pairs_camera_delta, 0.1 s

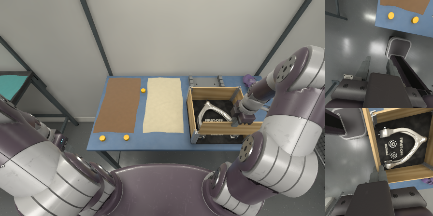R 337 71 714, -1 56 83, 0 -83 56, 5. L -404 178 630, 0 56 83, 100 1 0, 48. Base. Head 0 56. Camera 890, 0 -56 -83

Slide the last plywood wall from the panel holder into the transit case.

R: position x=+0 y=+2 z=+3 rotation rx=-0.1 ry=+0.0 rz=+0.1 grip=-5 | L: rotation rx=-0.1 ry=+0.0 rz=+0.0 | base forward=+0 left=+0 turn_left=+0.0
